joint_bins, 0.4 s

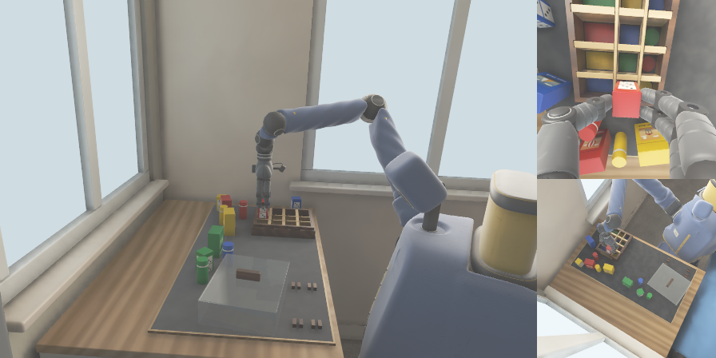R joints 146 29 -127 104 -76 44 36, 703 -195 127, -2 -1 -100, -46 89 0, 37, tips 0 -30 176, 15 29 178, -15 29 178. Torso joints 290. Base. Camera -16 1051 672, 47 -83 -30, -86 -50 4

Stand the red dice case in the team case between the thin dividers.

120 132 130 134 133 118 135 38 128 128 128 128 128 128 128 128 128 128 128 128 128
